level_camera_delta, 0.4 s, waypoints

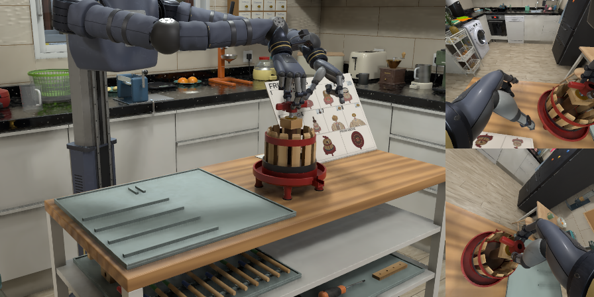R 192 251 1366, -5 100 -5, 36 -3 -93, 26, tips 15 25 124, 24 64 126, 7 66 126, -10 43 56, -22 42 51. L 308 262 1503, -29 82 -49, -86 0 51, 70, tips 15 12 123, 15 -103 125, 6 -44 74, -10 -40 66, -21 -39 59. Base. Camera 499, 0 27 96, 100 0 0

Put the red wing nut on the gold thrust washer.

R500501500500500500518t500494500i499511499m500510499r500497504l500498505 L500500500500500500501t500500500i500497499m500500500r500500499l499500499
